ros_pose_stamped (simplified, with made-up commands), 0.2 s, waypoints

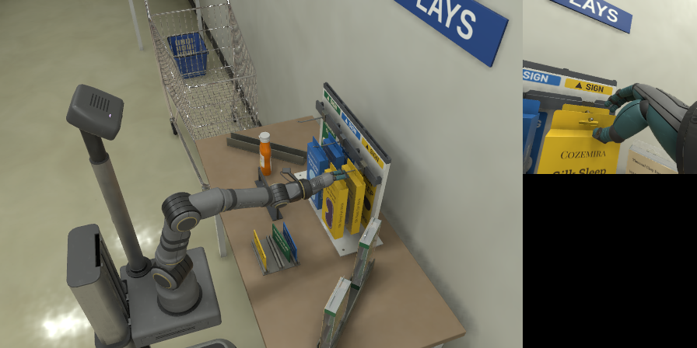R 629 75 357, 78 37 -50, 63 -44 64, 42, tips 13 12 104, 20 67 106, 5 66 105. Base. Camera 121 -859 1344, 19 71 -68, 96 -29 -3
pose: {position: {x: 0.6288, y: 0.0751, z: 0.3575}, orientation: {x: 0.694, y: 0.520, z: 0.488, w: 0.098}}
gripper: {position: 0.0418}
thumb: {thumb_x: 0.0126, thumb_y: 0.0122, thumb_z: 0.1044}
index: {index_x: 0.0201, index_y: 0.0669, index_z: 0.1059}
middle: {middle_x: 0.0049, middle_y: 0.0663, middle_z: 0.1053}
base: {forward: 0.0000, left: 0.0000, turn_left: 0.000}

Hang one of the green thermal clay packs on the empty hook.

pose: {position: {x: 0.6253, y: 0.0594, z: 0.3834}, orientation: {x: 0.694, y: 0.552, z: 0.460, w: 0.057}}
gripper: {position: 0.0416}
thumb: {thumb_x: 0.0125, thumb_y: 0.0117, thumb_z: 0.1044}
middle: {middle_x: 0.0049, middle_y: 0.0660, middle_z: 0.1052}
base: {forward: -0.0001, left: -0.0001, turn_left: 0.000}
